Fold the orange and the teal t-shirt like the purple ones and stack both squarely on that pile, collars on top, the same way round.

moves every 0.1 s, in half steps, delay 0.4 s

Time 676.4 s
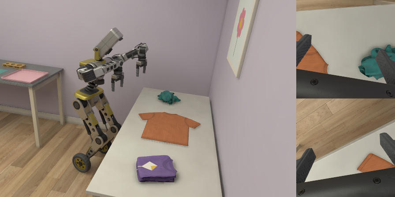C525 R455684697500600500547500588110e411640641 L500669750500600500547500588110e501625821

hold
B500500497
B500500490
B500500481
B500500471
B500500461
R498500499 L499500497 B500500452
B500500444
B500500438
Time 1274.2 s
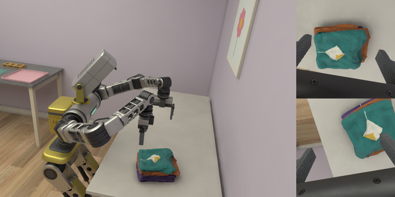C525 R508666502500600500513499599110e462631451 L533666556500600500599500489110e498635615

hold
hold
hold
hold
hold
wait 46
done
